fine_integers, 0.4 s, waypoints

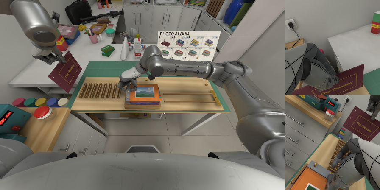R 462 84 107, -10 11 -99, -3 99 11, 10, tips 17 33 123, 18 69 124, 7 48 68, -11 47 60. L 542 409 247, 37 -1 -93, -1 -100 1, 0, tips 18 -45 134, 18 -57 135, 7 -47 70, -11 -45 62. Base. Head 0 55. Camera 127 1 542, 57 0 -82, 0 -100 0
46156,8428,10699,525,-30345,-1668,950,1676,3308,12259,1827,6931,12352,717,4825,6806,-1115,4690,6018,54223,40867,24733,30759,-63,5980,0,1759,-4451,13361,1779,-5715,13502,675,-4734,7001,-1057,-4454,6184,0,0,0,-5,9586

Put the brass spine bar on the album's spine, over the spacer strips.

46240,1342,14756,320,-30346,-1671,1107,1697,3142,12262,1828,6964,12351,717,4729,7884,-1111,4450,6956,54043,34261,30150,28849,-2433,2836,0,2058,-7248,11965,2386,-2916,11987,672,-4779,6842,-1108,-4643,6031,0,3,3,-9,9576
